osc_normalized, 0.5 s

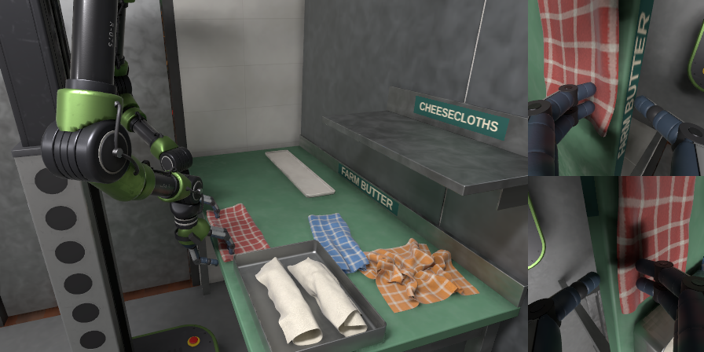R 242 -103 796, 62 0 -79, 79 1 62, 39, tips 0 -26 144, 12 29 146, -12 30 146. L 244 112 796, 62 0 -79, -79 0 -62, 43, tips 0 29 145, 12 -30 146, -12 -31 146. Base. Camera 102 -948 1393, 28 88 -39, 95 -31 -1

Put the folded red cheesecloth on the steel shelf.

[-0.022, -0.001, 0.018, 0.000, 0.000, 0.000, 0.56, 0.000, 0.021, 0.001, 0.000, -0.024, 0.005, 0.000, -0.024, 0.004, -0.023, 0.000, 0.013, 0.000, 0.000, 0.000, 0.43, 0.000, 0.008, -0.004, 0.000, 0.035, 0.001, 0.000, 0.033, -0.002, 0.000, 0.000, 0.000]
